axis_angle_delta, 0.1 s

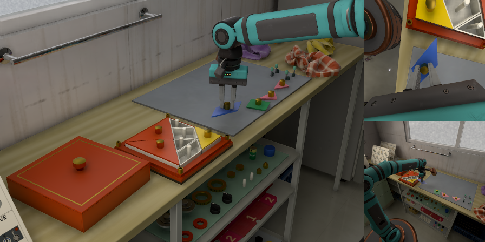R 606 -49 893, 0 -1 -100, 91 42 -1, 20. Base. Camera -25 1103 1507, 51 -73 -46, -82 -57 1

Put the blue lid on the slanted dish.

position: -0.4 7.0 1.5; rotation: 0.06 -0.02 1.00 7.5; gripper: 0.0
base: 0.0 0.0 0.0
